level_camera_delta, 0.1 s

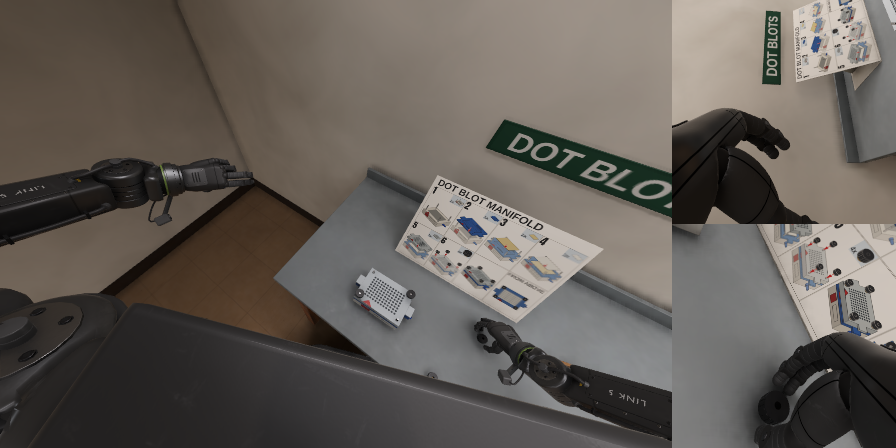R 431 731 85, 0 100 0, -6 0 100, 35, tips 13 15 105, 20 63 105, 6 63 105, -8 34 55, -18 33 50. L -245 397 389, 25 67 70, -96 27 8, 66, tips 13 0 105, 20 -78 105, 5 -79 105, -9 -34 56, -18 -33 50. Base. Camera 748, 0 83 55, 100 0 0

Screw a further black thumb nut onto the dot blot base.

R500502500500500500493t500504500i500495500m500495500l500500500 L500500500500500500501t500499500i500501500m500500500r500500499l501500500 B500500500
